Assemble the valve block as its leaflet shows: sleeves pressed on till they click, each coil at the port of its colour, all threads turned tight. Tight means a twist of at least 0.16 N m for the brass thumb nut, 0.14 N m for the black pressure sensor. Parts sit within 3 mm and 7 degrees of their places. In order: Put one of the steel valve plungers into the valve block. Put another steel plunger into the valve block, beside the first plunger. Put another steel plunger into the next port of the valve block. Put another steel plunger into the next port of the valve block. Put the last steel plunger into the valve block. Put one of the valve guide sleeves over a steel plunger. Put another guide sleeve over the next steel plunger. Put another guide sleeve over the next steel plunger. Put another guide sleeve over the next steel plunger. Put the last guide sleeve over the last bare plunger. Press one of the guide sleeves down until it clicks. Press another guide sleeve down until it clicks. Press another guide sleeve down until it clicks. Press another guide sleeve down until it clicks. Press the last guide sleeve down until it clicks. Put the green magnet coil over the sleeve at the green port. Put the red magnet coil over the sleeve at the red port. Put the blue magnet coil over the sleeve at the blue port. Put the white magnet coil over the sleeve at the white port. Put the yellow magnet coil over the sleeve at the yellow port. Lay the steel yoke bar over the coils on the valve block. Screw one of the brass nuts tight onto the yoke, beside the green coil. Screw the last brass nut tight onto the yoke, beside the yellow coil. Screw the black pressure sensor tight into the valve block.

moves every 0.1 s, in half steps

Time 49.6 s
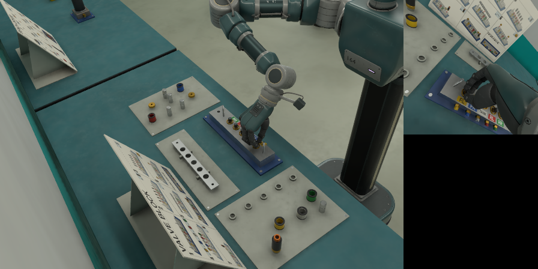C546 R520720447500600500417500445005t515534625i524554625m506554626r490542558l478542552e503649531

R502484498t500498500i500503500m500503500
R500470502500502500500t500497500i500503500m500503500
R482460522500504500500t500493500i500509500m500510500r500500502l500500502
R462462542500508500500t500488500i500514500m500515500l501498505
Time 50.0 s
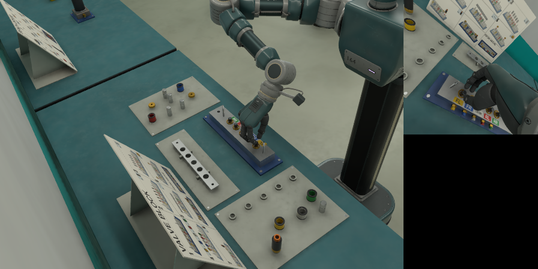C546 R519715448500600501416500446014t515530625i524559625m506559626r490542558l478542553e504646534

R443472560500510500500t500491500i500513500m500513500r500497504
R433486569500512500500r500497504l500499502e525494598
R427496575500514500500i499503500l500500502
R425498575500514500500r500500502
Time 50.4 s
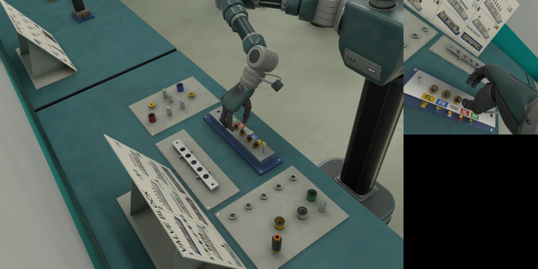C546 R505712462500600500412500453036t515522624i524572625m506572626r490539563l478540557e509645553

R427500573500514500500r500500502
R427500573500514502500l500500501
R427500573500514502500r500501501
R427498575502514502500r500501501
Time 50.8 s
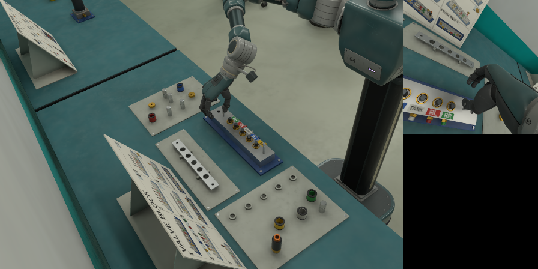C546 R489712478500600500407500463036t515521624i523572625m506572626r490539565l478540559e517647569

R427498573502514500500r500501501l501499501
R427498573500514500500
R427498575500514502500
R429498575500514502500
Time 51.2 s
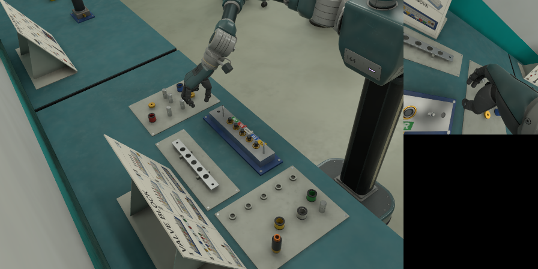C546 R473712493500600500404500472036t515521624i523572625m506572626r490540566l479539560e524650578

R429498575500512500500
R427498573500512500500
R427498573500514502500
R427500573500514502500
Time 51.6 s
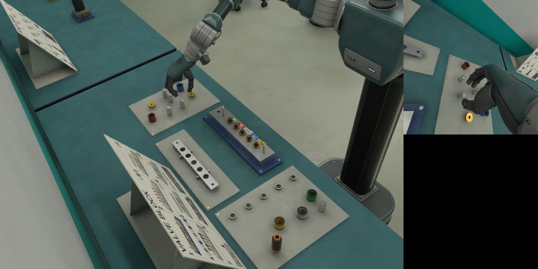C546 R458712509500600500402500481036t515521624i523572625m506572626r490540566l479539560e528651583

R429500573500514502500
R429502571500514500500
R439512563500512500500
R452524550500510502500
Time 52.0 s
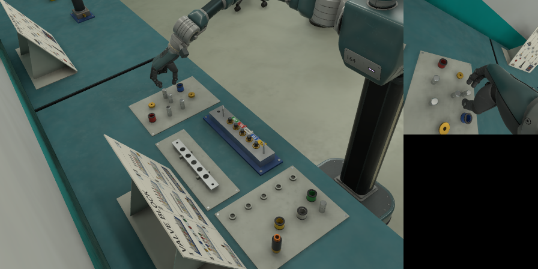C546 R443713524501600500400501490036t515521624i523572625m506572626r490540566l479539560e528651583

R472530530502508502500
R490530514
R500520502500502502500
R502510502
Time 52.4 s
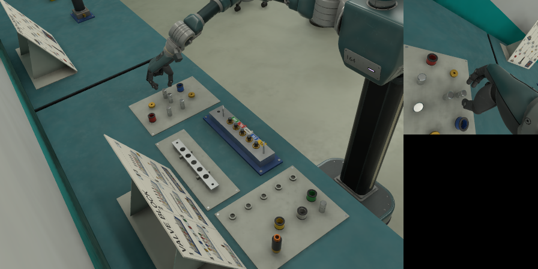C546 R438719528500600500400500494036t515521624i523572625m506572626r490540566l479539560e526652581

R502502500
hold
hold
hold
R504510496t500506500i500496500m500494500
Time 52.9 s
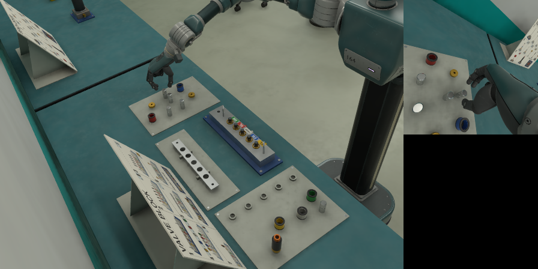C546 R438720529500600500400500494036t515521624i523572625m506572626r490540566l479539560e526652581

R506522496
R504526498t500505500i500496500m501494500
R504520498t500505500i500496500m501494500
R504512498t500505500i500496500m500494500
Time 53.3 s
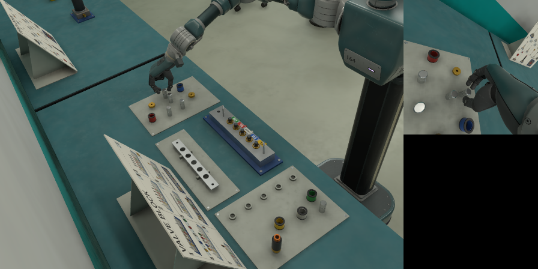C546 R439725528500600500400500494023t515528625i523567625m507565626r490540566l479539560e526653581

R504506498t500504500i500496500m500494500
Rt500505500i500496501m500494500
Rt500505500i500496500m500494500
Rt500500499i500495500m500499500
